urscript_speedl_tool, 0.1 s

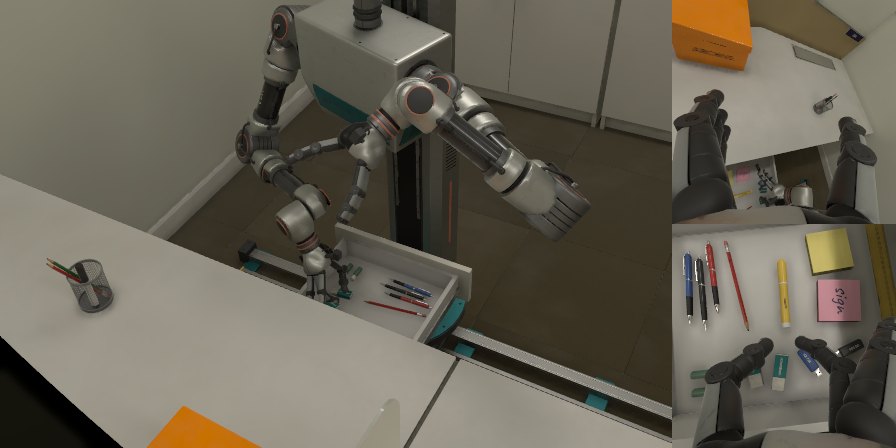R -117 1483 1365, 43 84 -33, -55 -5 -83, 24, tips 0 -22 145, 23 101 131, 0 20 147, -23 101 131. L -107 905 1102, -77 51 -39, -62 -43 65, 126, tips 0 76 145, 23 -74 147, 0 -74 147, -23 -74 147. Base. Camera 1563, -6 67 74, 100 8 0

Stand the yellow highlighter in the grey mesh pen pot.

speedl(in_tool([0.016, 0.007, 0.059, 0.00, 0.00, 0.00]), a=5) # right
rq_move(205) # right
set_thumb([0.000, 0.000, 0.000]) # right
set_index([0.000, 0.000, 0.000]) # right
set_middle([0.000, 0.000, 0.000]) # right
set_ring([0.000, 0.000, 0.000]) # right
speedl(in_tool([0.000, 0.000, 0.000, 0.00, 0.00, 0.00]), a=5) # left
rq_move(0) # left
set_thumb([0.000, 0.000, 0.000]) # left
set_index([0.000, 0.000, 0.000]) # left
set_middle([0.000, 0.000, 0.000]) # left
set_ring([0.000, 0.000, 0.000]) # left
set_base([0.000, 0.000, 0.00])
